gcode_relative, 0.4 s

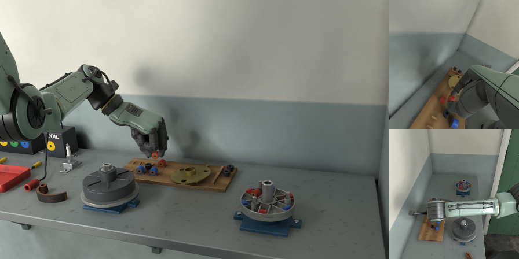R 634 -112 64, 20 -10 -97, -12 -99 8, 4, tips 19 39 148, 21 72 150, 8 53 82, -13 48 73. Base. Camera -351 -447 493, 92 20 -34, 20 -98 -5

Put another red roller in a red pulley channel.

G91 G1 X-50.9 Y-94.5 Z20.3 A5.8 B-0.1 C6.5 S0.0
M100 (middle) 0.1 0.1 -2.6
M100 (ring) 0.0 1.3 -3.4
